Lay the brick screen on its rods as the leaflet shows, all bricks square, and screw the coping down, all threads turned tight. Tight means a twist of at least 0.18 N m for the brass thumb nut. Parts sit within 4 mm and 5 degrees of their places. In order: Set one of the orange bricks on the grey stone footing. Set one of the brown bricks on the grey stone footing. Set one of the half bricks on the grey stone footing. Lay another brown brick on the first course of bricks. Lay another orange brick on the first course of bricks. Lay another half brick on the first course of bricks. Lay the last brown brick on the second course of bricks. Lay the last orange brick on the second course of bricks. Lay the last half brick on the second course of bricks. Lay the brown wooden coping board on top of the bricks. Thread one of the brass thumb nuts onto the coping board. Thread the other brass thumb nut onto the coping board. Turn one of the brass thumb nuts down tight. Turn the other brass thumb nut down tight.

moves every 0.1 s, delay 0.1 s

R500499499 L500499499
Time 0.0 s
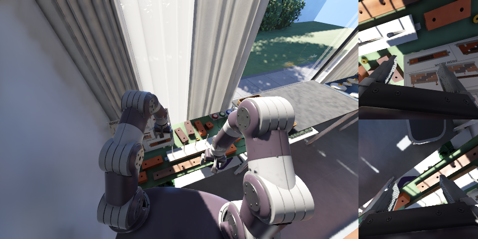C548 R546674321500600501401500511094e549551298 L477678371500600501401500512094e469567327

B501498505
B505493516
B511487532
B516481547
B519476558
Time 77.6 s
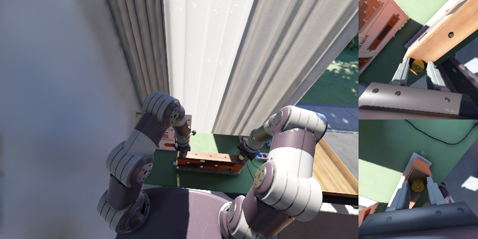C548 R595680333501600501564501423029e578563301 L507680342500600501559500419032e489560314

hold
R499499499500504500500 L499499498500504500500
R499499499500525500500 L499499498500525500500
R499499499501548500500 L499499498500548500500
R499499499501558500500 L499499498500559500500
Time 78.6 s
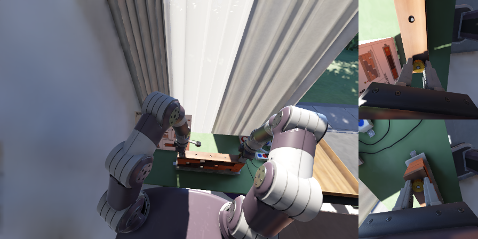C548 R595680333500600501456501410027e579563301 L507680342501600501451501413027e489561314

R499499500500560500500 L499499500501560500500
R499499500501560500500 L499499500500560500500
R499499500501560500500 L500499500500560500500
R500499500501561500500 L500499500501560500500
R500499500501561500500 L500499500501561500500
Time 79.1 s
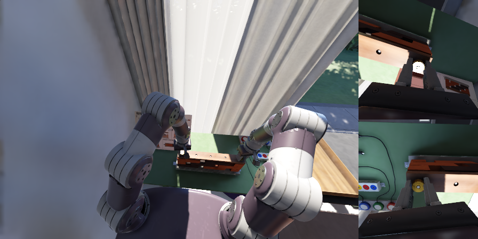C547 R595680333501600502401501488027e579563301 L507680342501600501400501495027e489561314

R500499500501560501500 L500499500501561501500
R500499500501560500500 L500499500501560501500
R500499500501560500500 L501499500501560500500
R500499500501560500500 L501499500501560500500
R500499500501561500500 L501499499501561500500
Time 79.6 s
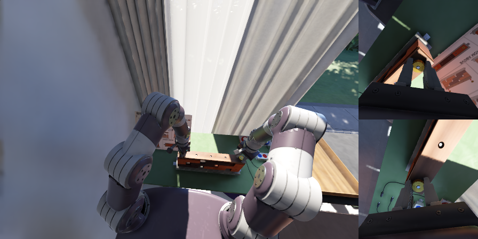C548 R595680333501600501456499590027e579563301 L507680342501600501462499593027e490561314

R501499499501561500500 L501499499501561500500
R501499499501560500500 L501499499501560500500
R501499499501560500500 L501499499501560500500
R501499499501560500500 L501499499501561500500
R500499499501561500500 L501499498501561500500
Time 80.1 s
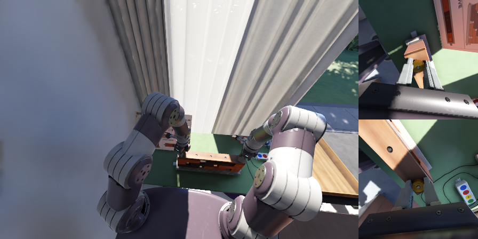C548 R595680333500600500562499578027e579563301 L508680342501600501567499574027e490561313

R500499499501557500500 L501499498500556500500
R500499498501535500500 L500499498500535500500
R500499498500513499500 L500499498500513500500
hold
hold
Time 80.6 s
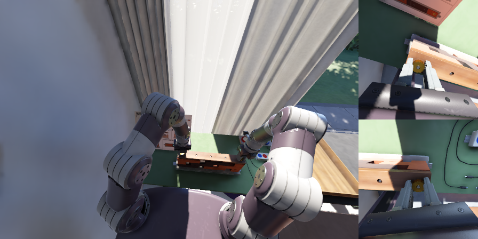C548 R595680333500600501599500514027e579563301 L507680342501600501600499507027e489561313

R500499498500499500513 L500499498500500500514
hold
hold
hold
hold
